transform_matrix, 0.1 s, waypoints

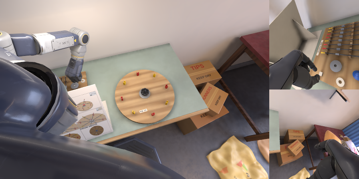R 363 -401 1253, 0 0 -100, 100 0 0, 96, tips 15 -12 123, 21 106 124, 4 106 125, -13 107 122, -28 104 102. L 314 484 892, -1 0 -100, 100 -5 -1, 2, tips 15 -34 124, 16 -59 126, 6 -44 74, -10 -40 66, -22 -39 59. Base. Head 25 62. Camera 91 27 1506, 42 20 -88, 42 -91 0
right matrix: 0.000 1.000 -0.002 0.363 1.000 0.000 0.002 -0.401 0.002 -0.002 -1.000 1.253; gripper: 0.096; thumb: 0.015 -0.012 0.123; index: 0.021 0.106 0.124; middle: 0.004 0.106 0.125; ring: -0.013 0.107 0.122; little: -0.028 0.104 0.102
left matrix: 0.050 0.999 -0.005 0.314 0.999 -0.050 0.001 0.484 0.001 -0.006 -1.000 0.892; gripper: 0.002; thumb: 0.015 -0.034 0.124; index: 0.016 -0.059 0.126; middle: 0.006 -0.044 0.074; ring: -0.010 -0.040 0.066; little: -0.022 -0.039 0.059
base: 0.000 0.000 0.000
head: 0.439 1.081

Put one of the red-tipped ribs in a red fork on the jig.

right matrix: 0.000 1.000 -0.001 0.362 1.000 0.000 0.002 -0.401 0.002 -0.001 -1.000 1.252
left matrix: 0.201 0.980 -0.007 0.300 0.980 -0.201 0.001 0.505 -0.001 -0.007 -1.000 0.892; gripper: 0.003; thumb: 0.015 -0.033 0.124; index: 0.016 -0.060 0.126; ring: -0.010 -0.041 0.066; little: -0.021 -0.039 0.058
head: 0.436 1.081
